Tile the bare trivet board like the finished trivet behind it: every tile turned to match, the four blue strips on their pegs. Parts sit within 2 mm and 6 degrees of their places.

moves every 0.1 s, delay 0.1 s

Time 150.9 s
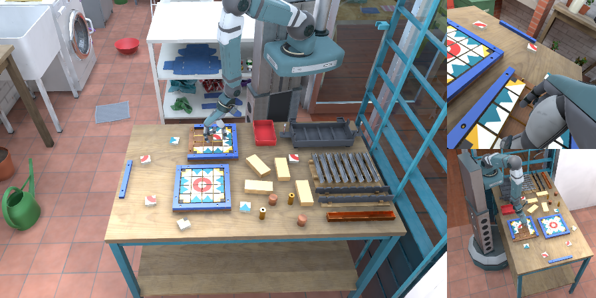C544 R488752528518595474402517494039t515510624i515584626m506543572e513610551

R438499485503494505500
R439500485503494506500t500501500
R439501485504494506500
R438502485504494505500
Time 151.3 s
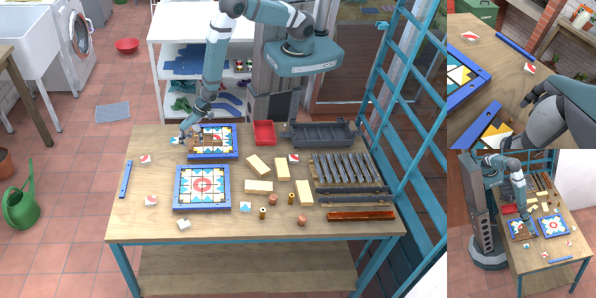C544 R462752521513597481402510486038t515510624i515583625m506543574e509617552

R438503485504494505500
R439505486504494506500
R440507486504494506500
R443509486504494506500
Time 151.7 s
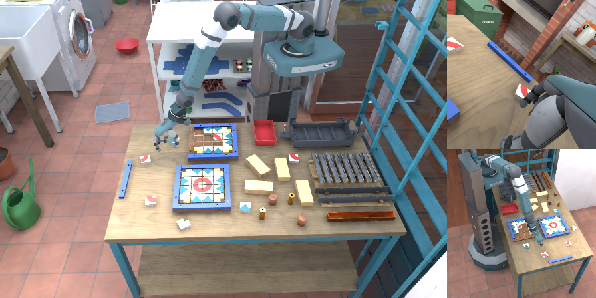C544 R436754515508599488403505477038t515510624i515583625m506543574e504631553

R453512488503495505500
R467514492502496504500
R483510496
R494504499
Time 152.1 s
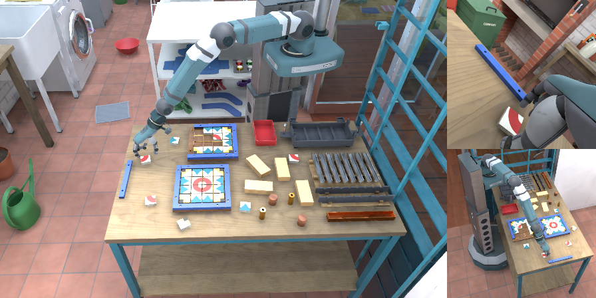C544 R418758510503600492404501470038t515510624i515583625m506543574e502647553

hold
R501500501
hold
hold
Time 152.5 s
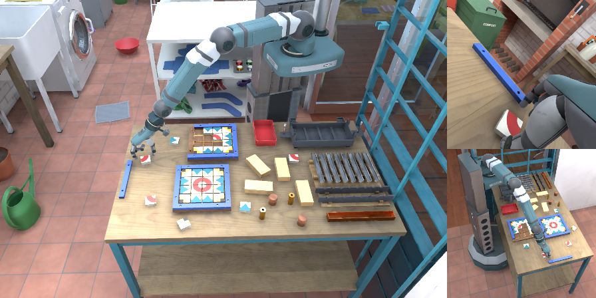C544 R417759510503600492404500470038t515510624i515583625m506543574e502647553

R500505501t500504500i500494500
R500510501499501500500
R500512501t500504500
R500510500t500504500i500495500
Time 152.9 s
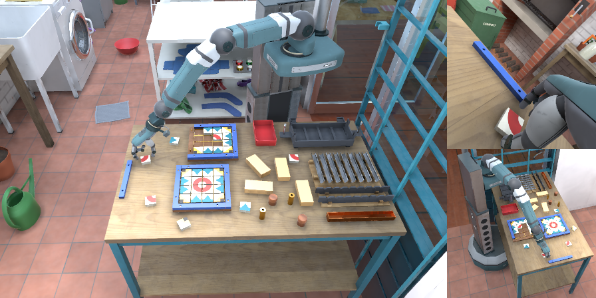C544 R417761511503600491404500471033t515513624i515578625m506543574e502651553

R500507500t500504500i500496500
R500504500t500504500i500496500
R499501500t500504500i500496500
Rt500504500i500496500
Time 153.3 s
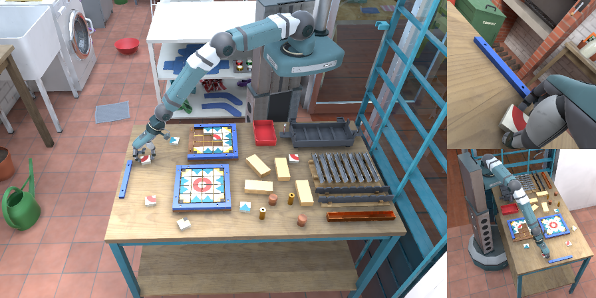C544 R417764510503600491404500471026t515518624i515574625m506543574e502653553

Rt500505500i500496500
R501500500499501500500t500501500i501500500
R500500501494508499500t501504499i501496499m500500499
R500501502489515498500t501506499i501494499m500500497
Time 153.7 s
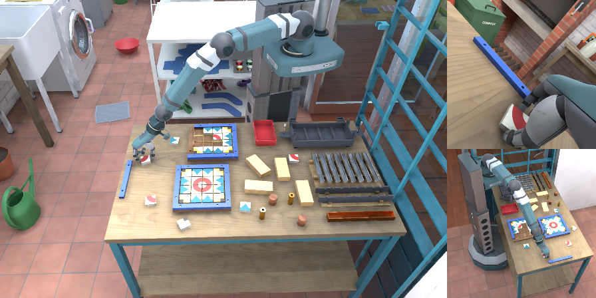C544 R417764510503600491404500472023t515520625i515572625m506543574e502653553

R501501503485519498500
R501501504483521498500t500506499i500494499m500500497
R501501504483519499500m500500497
R501502503485516501500m500500497
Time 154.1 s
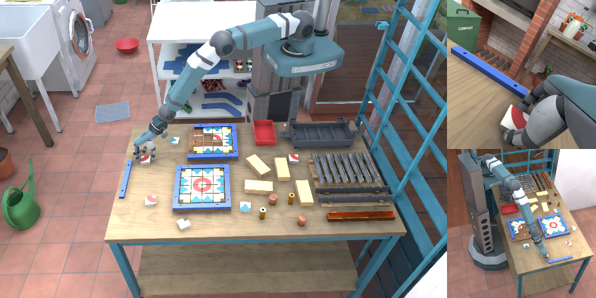C544 R417764511500595468400500501022t515520624i515571625m506543570e502651554

R501501501491509501500m500500497
R503498501
R509488502500500499500i501494499m500500497
R519478505501499498500
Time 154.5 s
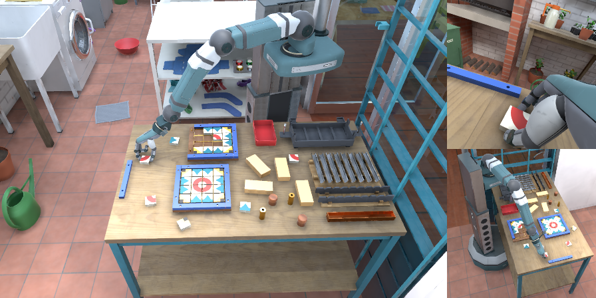C544 R418764511495590458401500513022t515520624i515571625m506544567e502648554

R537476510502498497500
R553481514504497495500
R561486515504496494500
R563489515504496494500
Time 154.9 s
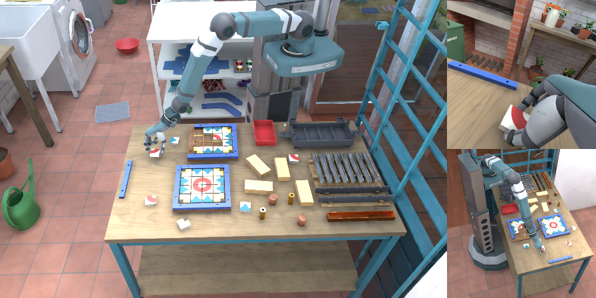C544 R435755516500592461401504510022t515520624i515571625m506544565e505628554

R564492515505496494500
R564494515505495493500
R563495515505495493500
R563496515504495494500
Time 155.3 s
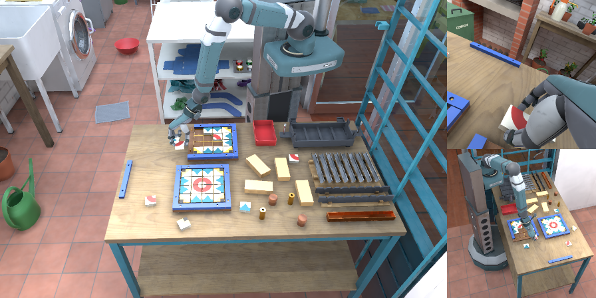C544 R462752524510594467401512505022t515520624i515571625m506543565e510614554

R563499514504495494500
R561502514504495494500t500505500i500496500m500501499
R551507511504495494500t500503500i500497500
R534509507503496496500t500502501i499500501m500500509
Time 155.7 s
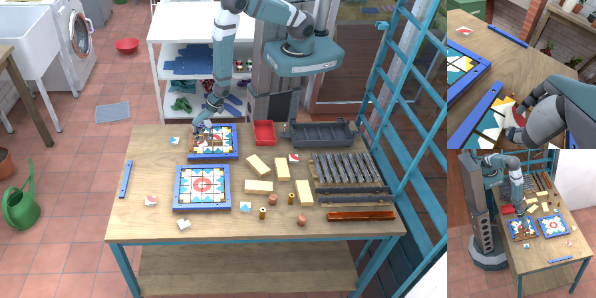C544 R488751531519594473402519499013t515527624i516565624m506544565e513609552

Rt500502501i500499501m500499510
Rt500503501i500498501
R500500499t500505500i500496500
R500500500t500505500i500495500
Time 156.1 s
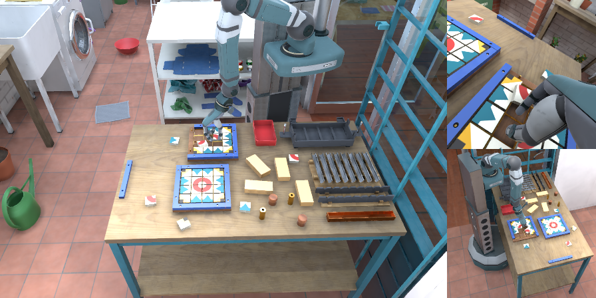C544 R493753532522594476402522497009t516529625i516564626m506543574e513610551

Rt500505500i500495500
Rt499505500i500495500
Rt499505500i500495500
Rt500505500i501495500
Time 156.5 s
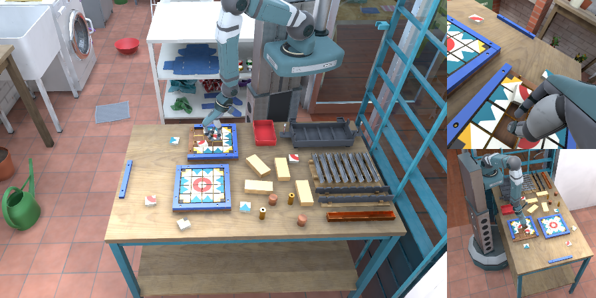C544 R493753532522594476402522497001t515535625i516559626m506543574e513610551

Rt500505500i501495500
R499498500500499501500t500491500i499506500
R494492499500496504500t500478500i499521500
R487488497501492509500t500472500i499527500
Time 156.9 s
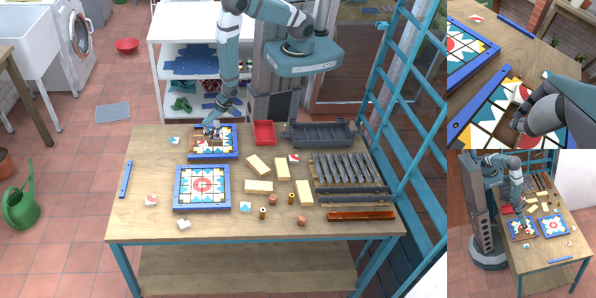C544 R493753532521595476402521496000t515535625i516557626m506543574e513609552

R478493495503485515500i499522499
R472500494505482520500t500489499
R475504495505484518500
R482505496504489514500
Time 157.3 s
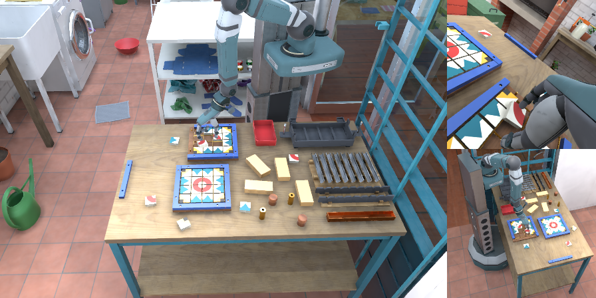C544 R483751530503599483403499475037t515511625i515582625m506543574e512613552

R491503498
R497501500
R500500501500500500500
hold
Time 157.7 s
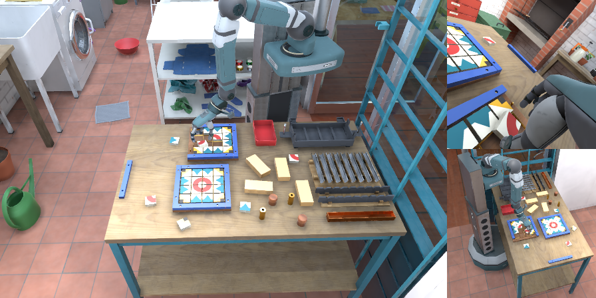C544 R479752530496599486406491468038t515510624i515583625m506543574e511615552

hold
R501506499t500506500i500494500
R501511499
R500512500t500506500
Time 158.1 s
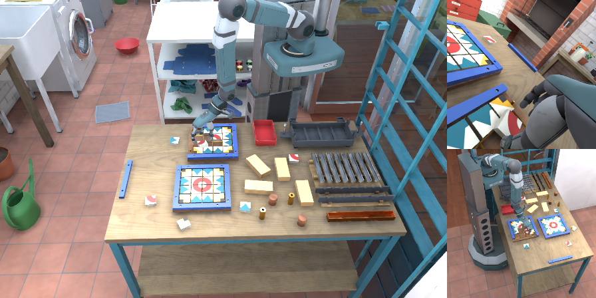C544 R479754530496599486406491468032t515514624i515579625m506543574e510617551

R499510500t500504500i500495500
R500507500t500503500
R501504500t500503500i500496500
Rt500504500i500496500
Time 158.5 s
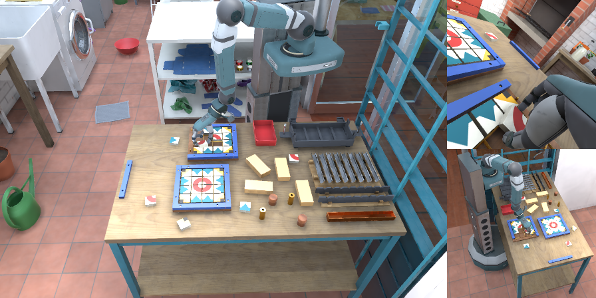C544 R479757530496599486406491468026t515518624i515574625m506543574e509620551

Rt500504500i500496500
Rt500504500i500496500
Rt500502500i500498500
Rt500506499i501494499m500500497
hold
R500498500t500507499i501493499m500500497
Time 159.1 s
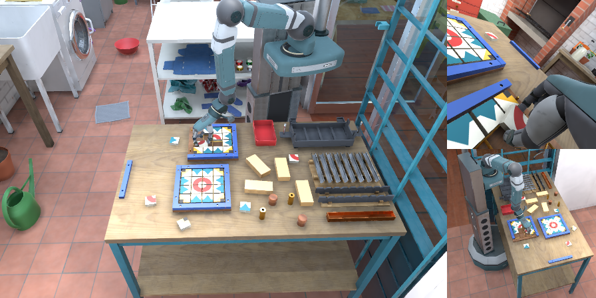C544 R479758530496599486406491468022t515520624i515572625m506543573e509620551

R500496500m500500497
R500493500m500500497
R500491500t501507499m500500497
R500490500
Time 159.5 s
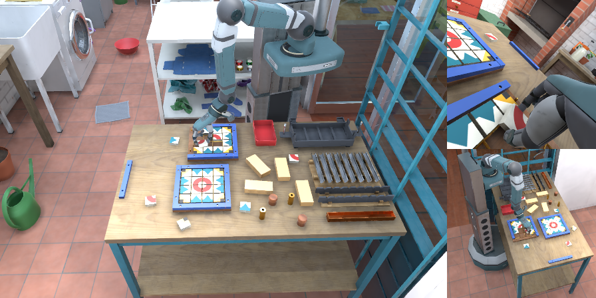C544 R479755530496599486406491468022t515521624i515571625m506543569e510618551

R500489500m500500497
R500493500
R500497500
Rm500501498
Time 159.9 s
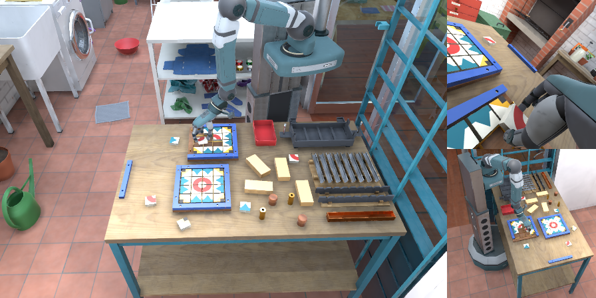C544 R479752530496599486406491468022t515521624i515571625m507543566e511615551

hold
R498500500
R488498499501501499500
R476497497501501498500
R463502494502502497500
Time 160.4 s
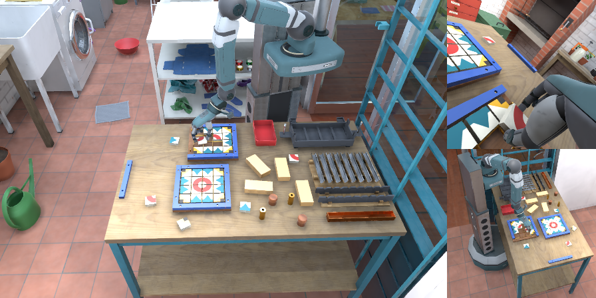C544 R476752529497599487405492469022t515521624i515571625m507544564e510614553

R454510493503502497500
R450515494503502497500
R454518495502501497500
R468520496502501498500
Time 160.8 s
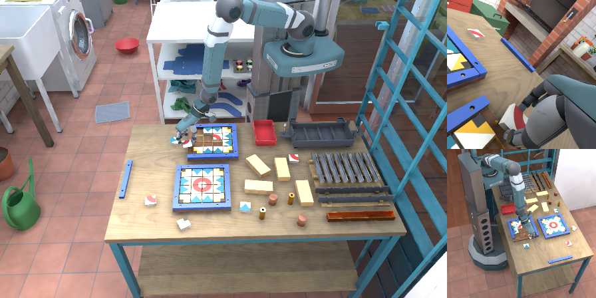C544 R457756526501600490404498471022t515521624i515571625m507544564e506622554

R481520498500502499500
R491513501494509499500
R496506502488517498500
R497502502483521499500
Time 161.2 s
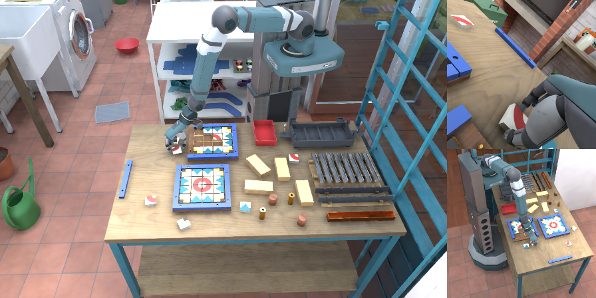C544 R449763525503599486402500480022t515521624i515571625m507544564e504629555

R498503503481523500500
R498503503481521501500
R498503503483518501500
R499502502489511501500
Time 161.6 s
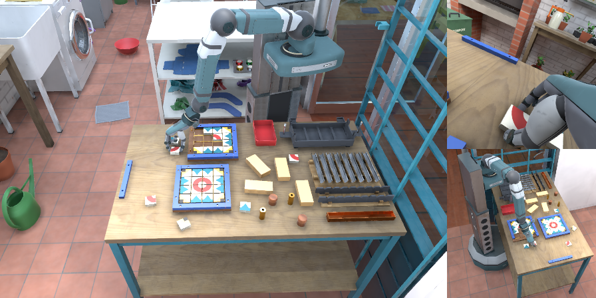C544 R448764525497593463400500508022t515521624i515571625m507544564e503632556

R501498501
R507488501501499500500
R516478502502497499500
R533476505504496497500
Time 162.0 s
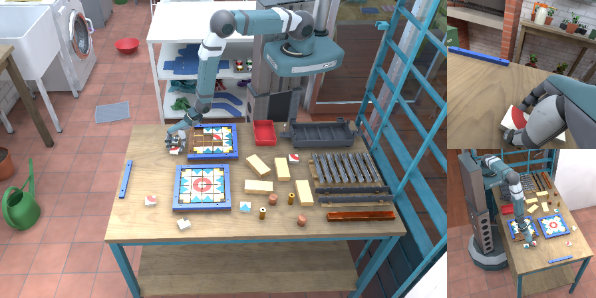C544 R450761526493589455401500516022t515521624i515571625m507544564e504628556

R549479507506494496500
R557484508507492495500
R560488508507491495500
R560492507507491495500
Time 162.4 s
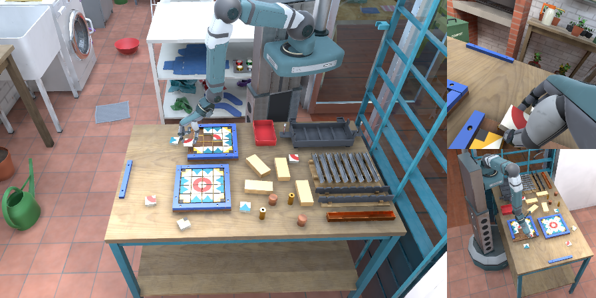C544 R470753530501593462400505507022t515521624i515571625m507544564e509615555

R558495507506490495500
R548500505505491496500
R535504503504493497500
R519504501
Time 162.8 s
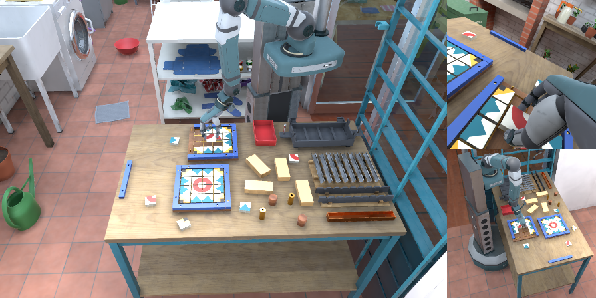C544 R492751534511595471401510496022t515521624i515571625m507544564e512612552

R507502500
R501501499500500499500
hold
hold
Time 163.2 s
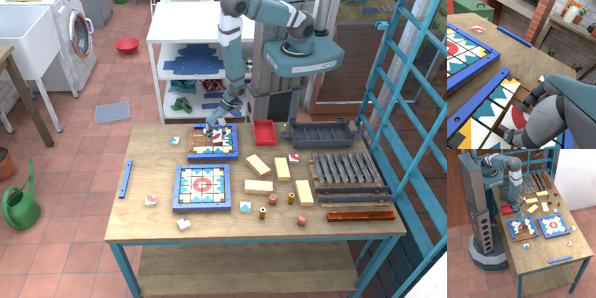C544 R496752534513595472401511494022t515521624i515571625m507544564e512612551

R500506498499502498500
R500511497498503497500
R500511497499502498500
R500507499
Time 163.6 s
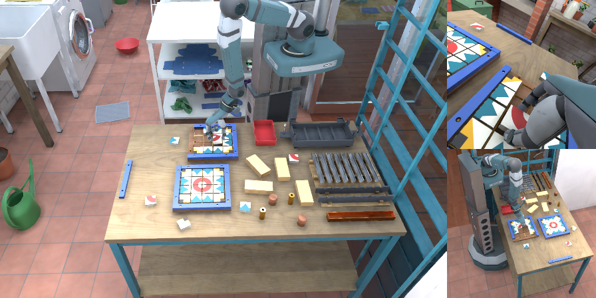C544 R496755533514595471401514497022t515521624i515571625m507544564e511615550

R500505500
R500505500
hold
hold
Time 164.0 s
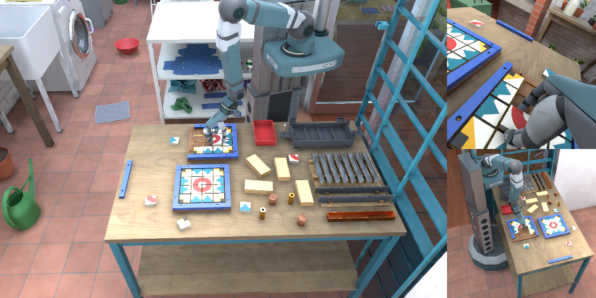C544 R496758533514594471401514497022t515521624i515571625m507544564e510617549

hold
R500501501t501505499i500495499
Rt500502500i500498500
Rt500499500i500501500
R500498499500499501500t499497500i500503500
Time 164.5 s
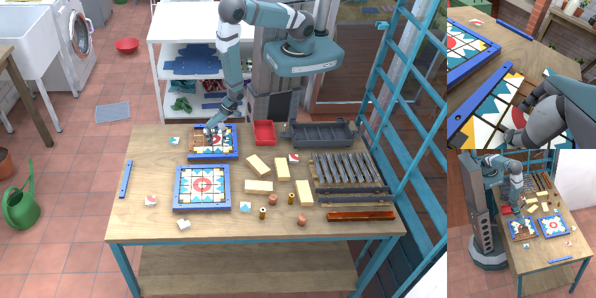C544 R496758533514594471401514497023t516520624i515572625m507544564e510618549

R498484497503494503500t499495500i500505500
R494466495506487505500t500489500i501511500m500499504
R489450490511478509500t500492500i500509500m500499507
R486443487515470512500m500499507
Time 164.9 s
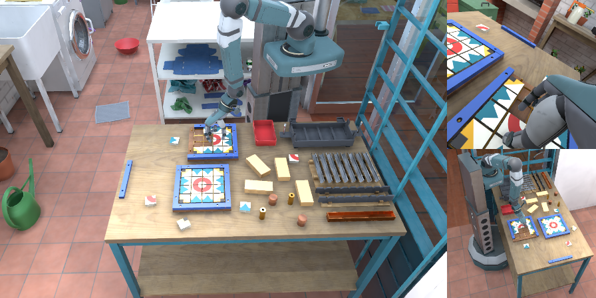C544 R494749532512597478402509484034t515513624i515580626m507544566e516605551

R487450487514472512500t500499500m500500506
R490464490511478509500
R494481494507487505500
R498493497
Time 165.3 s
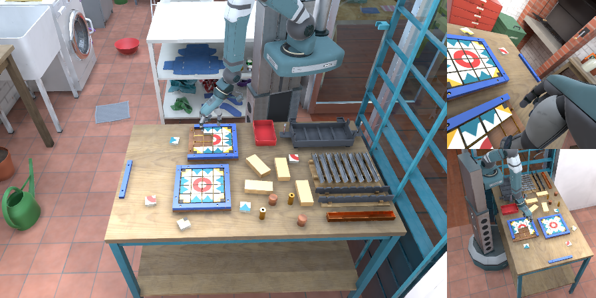C544 R488730528501600499413500450038t515510624i515583625m507543573e526591555

hold
Rm500500501
B499500499
B493500491
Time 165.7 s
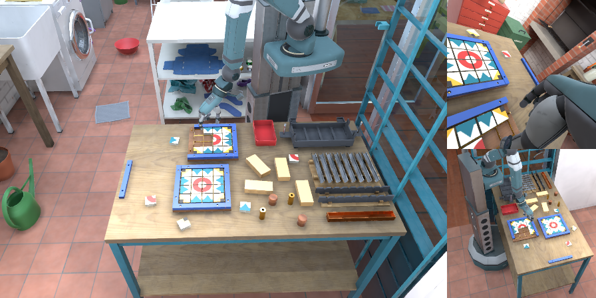C544 R488729527500600500414501449038t515510624i515583625m506543574e527590555

B482500477
R499500502 B469501459
B458502445
R499500502 B450503435
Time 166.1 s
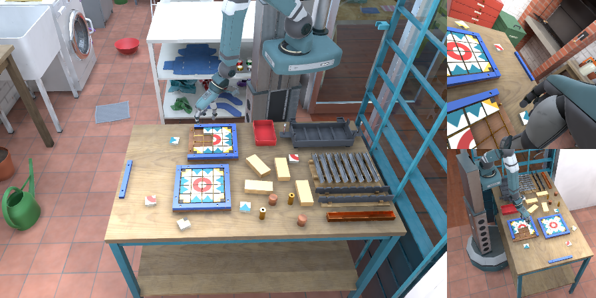C544 R480730544500600501410501456038t515510624i515583625m506543574e519591572

B447503431
B446504430
B449503434
B455503443
